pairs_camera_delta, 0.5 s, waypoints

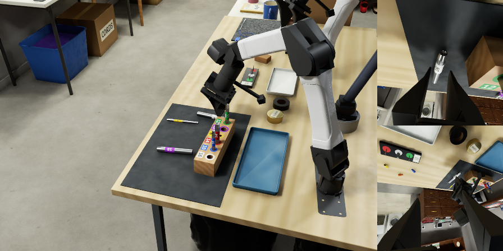R 342 -322 1315, -51 78 35, 32 56 -77, 75. L 110 -46 1305, -36 64 68, -39 56 -73, 32. Camera 790, -4 -80 -60

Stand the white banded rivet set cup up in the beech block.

R: position x=+0 y=+0 z=+0 | L: position x=+1 y=+18 z=+14 rotation rx=-0.2 ry=+0.1 rz=-0.4
